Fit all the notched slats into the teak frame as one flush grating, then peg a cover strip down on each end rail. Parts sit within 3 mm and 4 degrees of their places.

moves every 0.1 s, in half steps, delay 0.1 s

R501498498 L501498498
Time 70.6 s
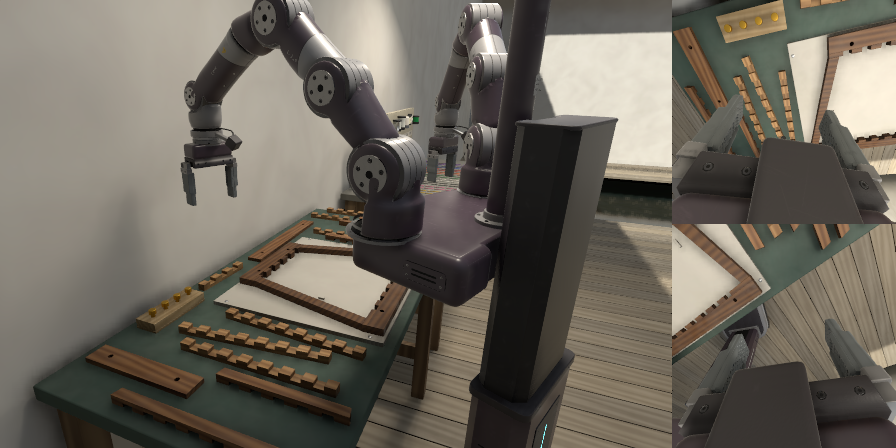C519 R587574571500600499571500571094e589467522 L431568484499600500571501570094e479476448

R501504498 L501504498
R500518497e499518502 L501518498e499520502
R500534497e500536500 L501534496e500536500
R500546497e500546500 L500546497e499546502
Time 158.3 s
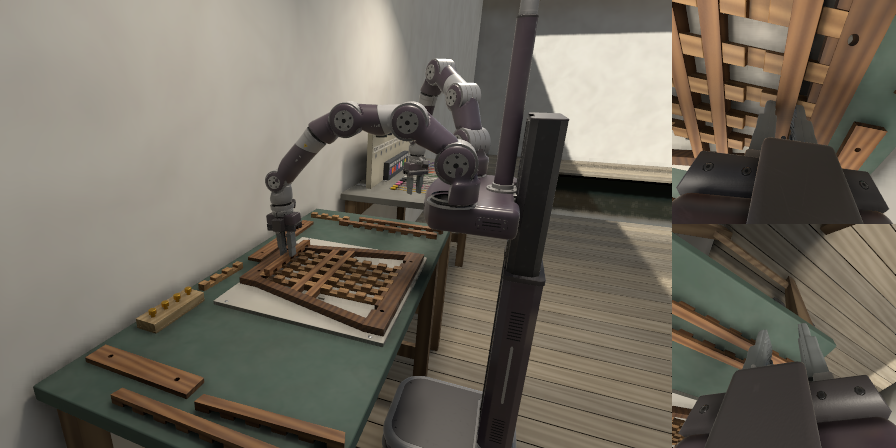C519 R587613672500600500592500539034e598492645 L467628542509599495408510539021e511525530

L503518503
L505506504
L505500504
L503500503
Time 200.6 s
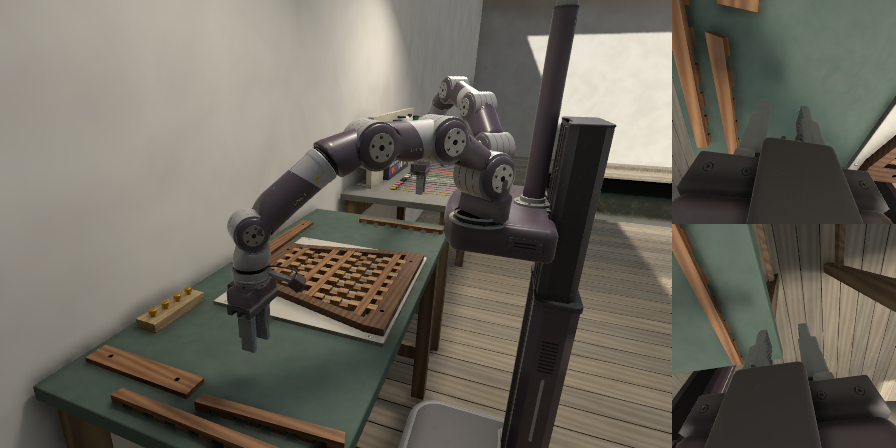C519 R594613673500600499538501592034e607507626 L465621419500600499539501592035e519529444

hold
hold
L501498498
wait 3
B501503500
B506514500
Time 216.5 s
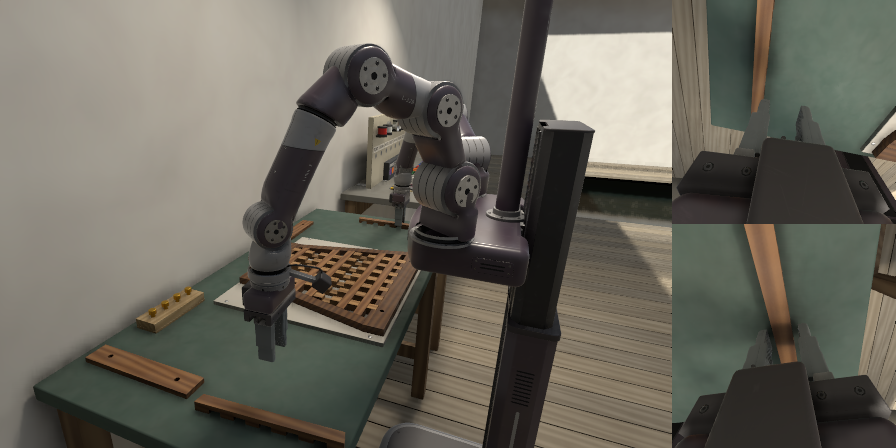C519 R570639647500600500539500592034e579526606 L476613402499600499532501595034e511499421

hold
hold
hold
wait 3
R501484498
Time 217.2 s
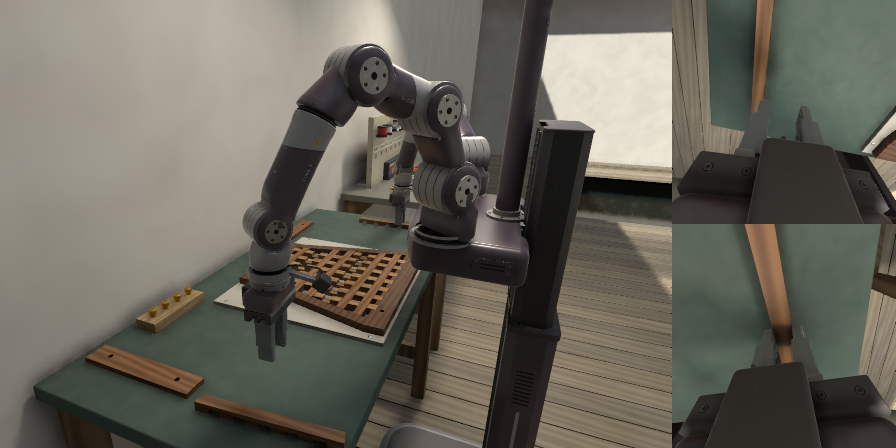C519 R570639647500600500539500592021e579526606 L476613402499600499532501595034e511499421

R500468497500502500500
R493442486498506499500
R482424469498512499500
R463432439498522499500
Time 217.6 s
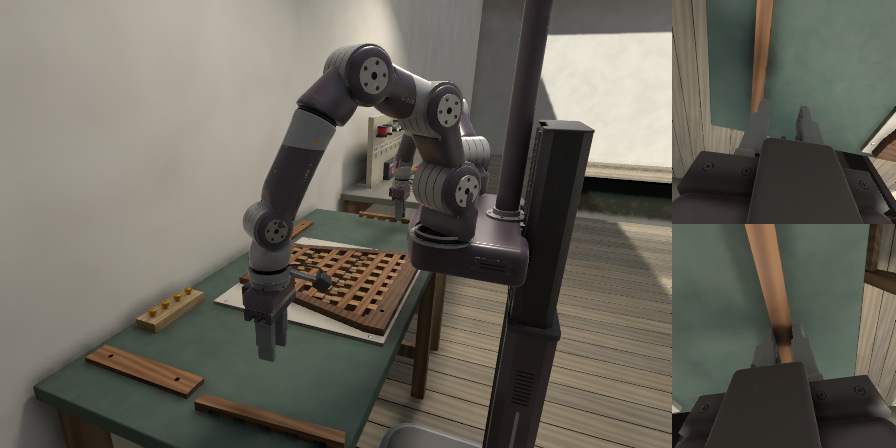C519 R569630645500600500542500591021e579520604 L476612402499600499532501595034e511499421

R447452409498534499500
R437474393500540497500
R438490388498540499500
R439498387498540499500
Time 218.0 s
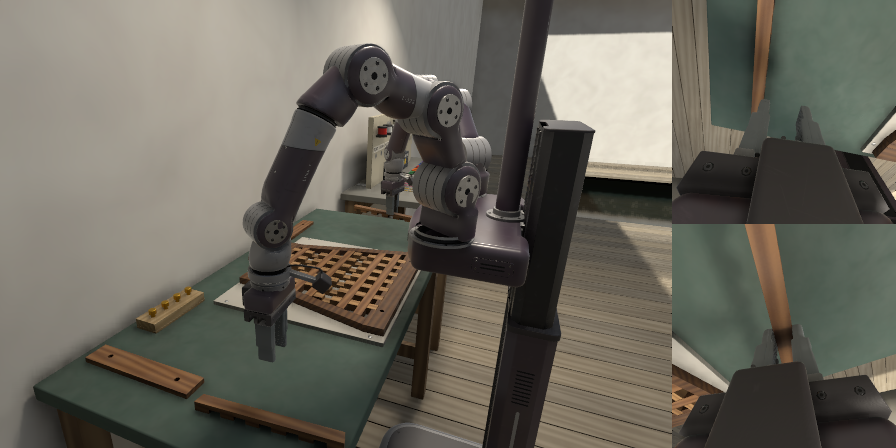C519 R556622623502600500567499575021e569505590 L476613402499600499532501595034e511499421

R442498386498542499500
R443498382497542497500
R445498381497540497500
R446498382498540499500
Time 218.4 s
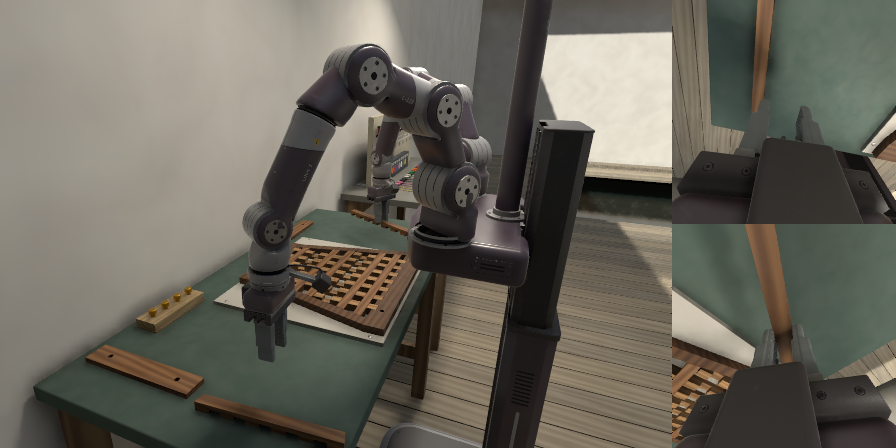C519 R545622601505600499584497554021e561501581 L476613402499600499532501595034e511499421

R449498382498542499500
R450500380498542499500
R452498382498542499500
R453498380498542499500
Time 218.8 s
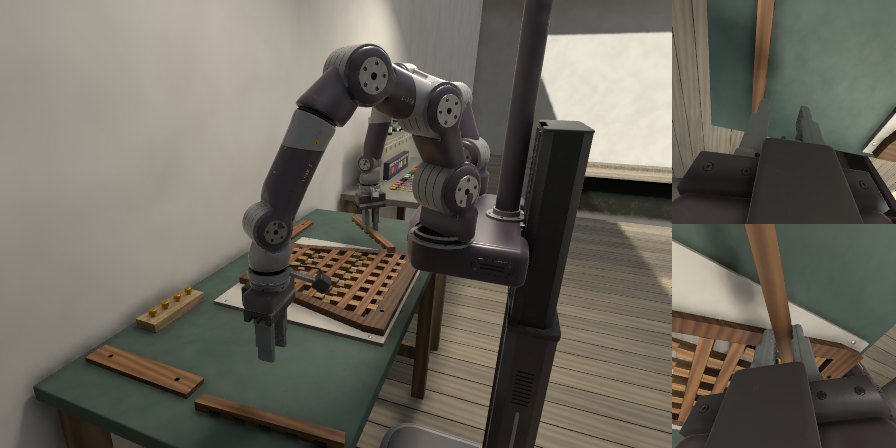C519 R532621573507600498597494522021e549499562 L476613402499600499532501595034e511499421

R456498380500540497500
R457500378500540497500
R457500378498542499500
R458498377500542497500
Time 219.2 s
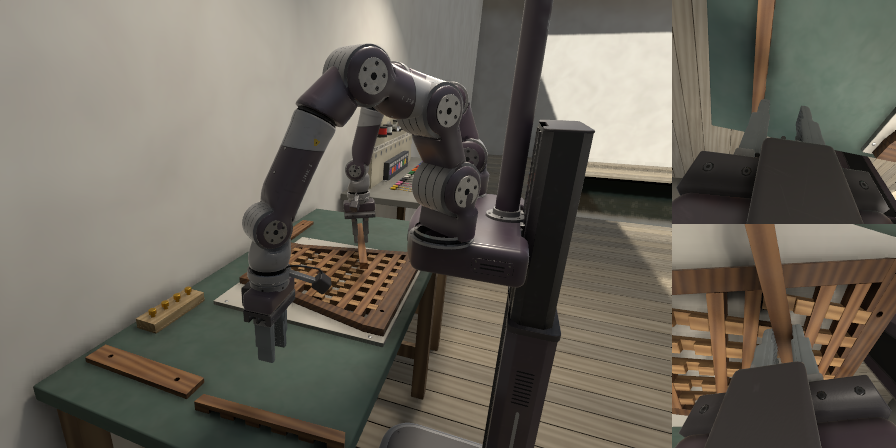C519 R524622551509600498599491495021e543499549 L476613401499600499532501595034e511499421

R462500379500540497500
R468512393498536499500
R477526414498530499500
R486528449500518500500
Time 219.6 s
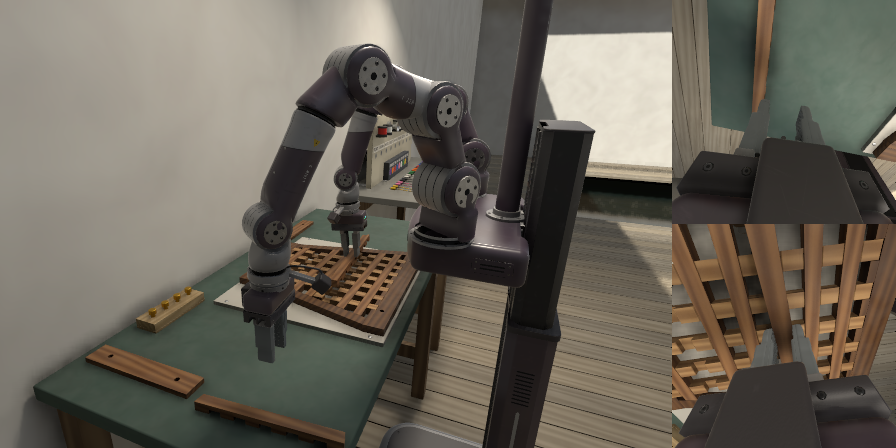C519 R516624527510599497594489467021e538502532 L476613401499600500532501595034e511499421

R496522480
R500510497
hold
hold
